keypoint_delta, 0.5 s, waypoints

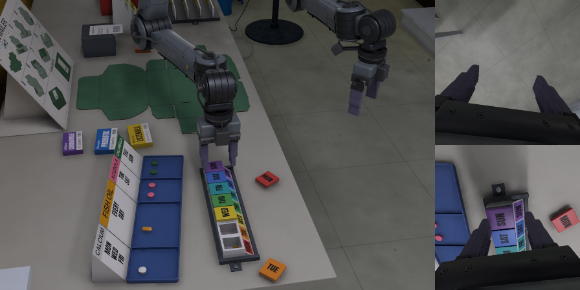R 2 812 1051, 0 100 0, 98 0 21, 59. L 378 740 1211, 0 100 0, 61 0 80, 94. Base. Camera 1669, 0 59 81, 100 0 0

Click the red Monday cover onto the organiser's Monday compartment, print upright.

R610511488517501469488500531 L500500500 B500500500
